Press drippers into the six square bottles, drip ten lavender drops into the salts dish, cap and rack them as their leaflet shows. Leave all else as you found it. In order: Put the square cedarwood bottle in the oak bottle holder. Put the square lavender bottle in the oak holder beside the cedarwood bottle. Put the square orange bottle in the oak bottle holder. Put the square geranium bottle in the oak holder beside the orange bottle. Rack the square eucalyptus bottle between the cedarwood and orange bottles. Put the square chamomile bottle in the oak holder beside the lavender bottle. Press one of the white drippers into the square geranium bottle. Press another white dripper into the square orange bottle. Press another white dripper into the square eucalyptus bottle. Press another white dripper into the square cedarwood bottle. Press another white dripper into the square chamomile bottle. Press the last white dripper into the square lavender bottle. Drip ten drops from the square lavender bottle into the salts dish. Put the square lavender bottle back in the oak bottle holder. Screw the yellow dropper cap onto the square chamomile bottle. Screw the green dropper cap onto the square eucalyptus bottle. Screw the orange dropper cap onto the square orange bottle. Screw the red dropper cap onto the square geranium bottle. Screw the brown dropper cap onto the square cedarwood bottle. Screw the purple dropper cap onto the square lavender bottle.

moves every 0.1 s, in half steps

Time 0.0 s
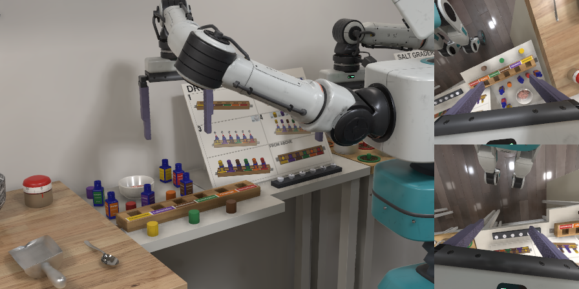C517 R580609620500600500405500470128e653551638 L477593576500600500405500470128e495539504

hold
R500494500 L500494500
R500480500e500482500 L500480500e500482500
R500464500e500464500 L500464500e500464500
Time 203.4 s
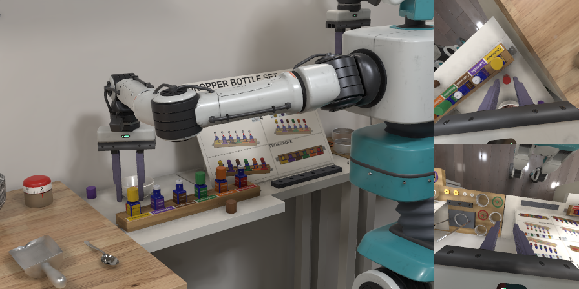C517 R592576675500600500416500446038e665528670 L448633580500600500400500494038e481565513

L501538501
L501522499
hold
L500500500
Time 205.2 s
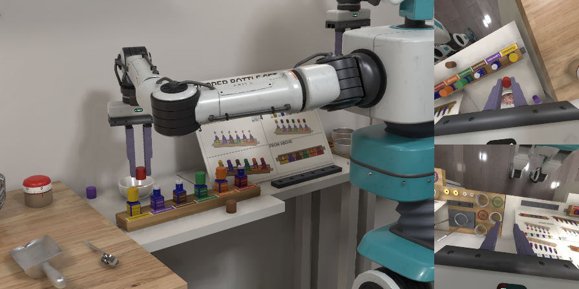C517 R592576675500600500416500446038e665528670 L456617583499600501406500467023e481562513

L590482537500416497500e496498516
L595496540500412497500e495500523
L595500540500412497500
L597500538500410497500
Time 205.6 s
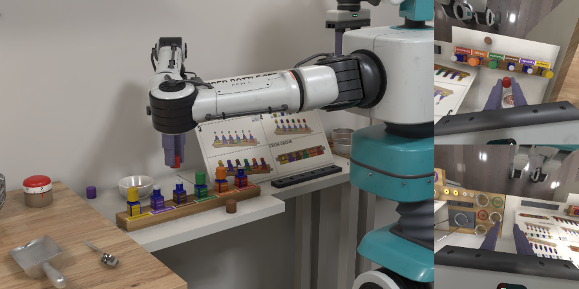C517 R592577675500600500416500446038e665528670 L476614591499600500445500417023e480563518

L597500538501410499500
L595502540501410499500
L595502540500410497500
L595504540500410497500
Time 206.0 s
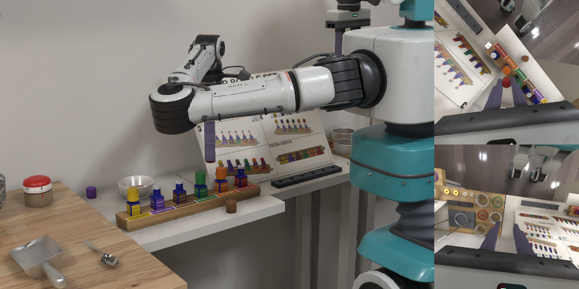C517 R592576675500600500416500446038e665528670 L497614600499600500510500400023e479566530

L590506537501416499500e502502564
L570512529501434499500e502492547
L547516518501456499500e503496531
L521512510501476499500
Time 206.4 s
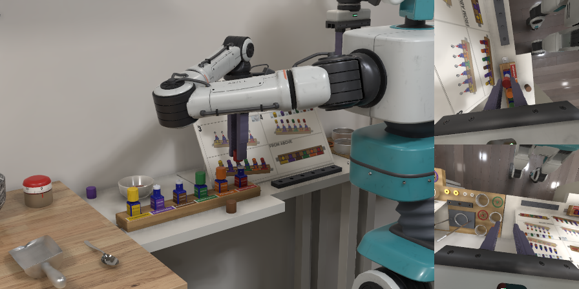C517 R592576675500600500416500446038e665528670 L512616606499600500554500416023e480566541

L506504503
hold
hold
hold
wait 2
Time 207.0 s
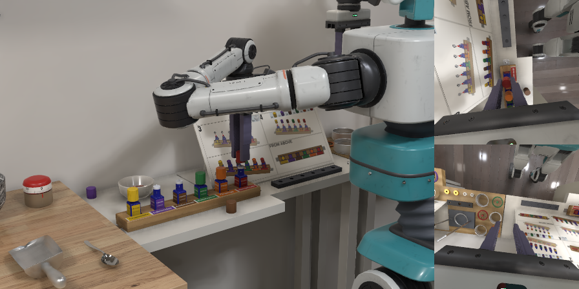C517 R592576675500600500416500446038e665528670 L514617607500600501559500419023e480567542

L499512499500502500500
L499526496499504499500
L499530496
L499526499
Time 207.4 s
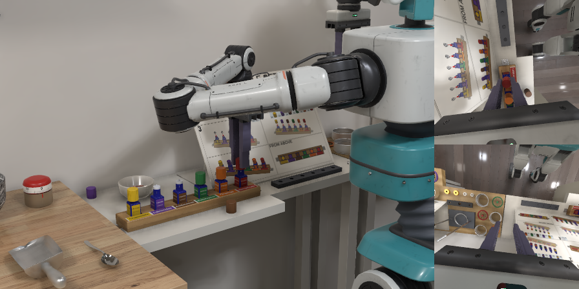C517 R592576675500600500416500446038e665528670 L513623606501600500558499418023e480568541

L500516500
hold
hold
hold
L500504500500544500500
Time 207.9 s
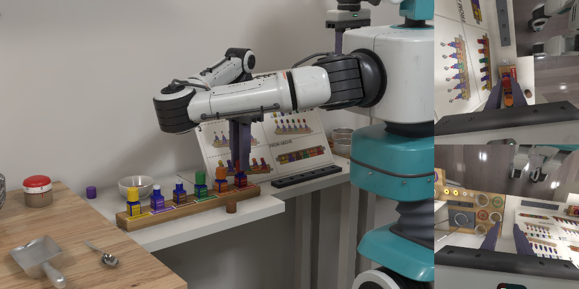C517 R592576675500600500416500446038e665528670 L514623606500600500558500418023e480569540

L500504500500586500500
L500504500500602500500
L500504500500604500500
L500504500500604500500e497490497
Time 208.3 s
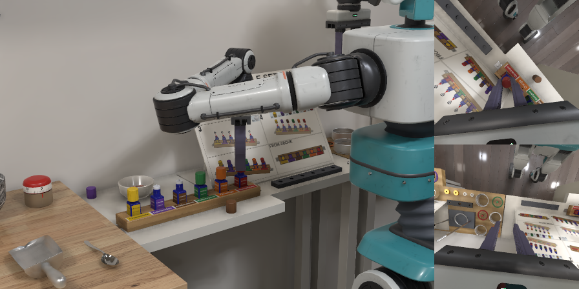C517 R592576675500600500416500446038e665528670 L513623606500600500491500400023e480569540

L501504499500602500500
L501504499500602500500
L501504499499604501500
L499504499499604501500
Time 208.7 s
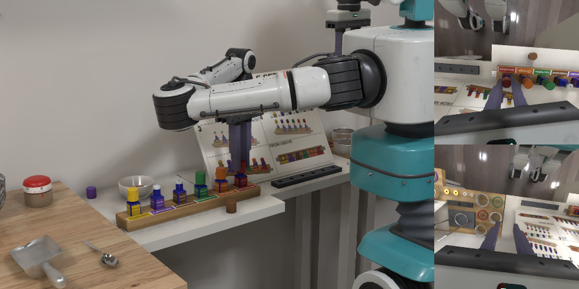C517 R592576675500600500416500446038e665528670 L514624607500600500424500435023e480567540

L499504499500604500500
L499504499500604500500
L500504497499604501500
L500504497499604501500e499490501
